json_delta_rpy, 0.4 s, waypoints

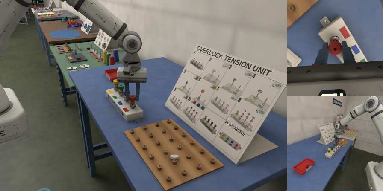R 535 -295 84, -1 0 -100, -76 65 1, 29. Camera 79 -982 497, 54 72 -44, 80 -60 -1

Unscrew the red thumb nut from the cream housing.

{"arm": {"position": {"x": 0.1, "y": 0.0, "z": -0.2}, "rotation": {"roll": 0.0, "pitch": 0.0, "yaw": 2.0}, "grip": 0.14}}
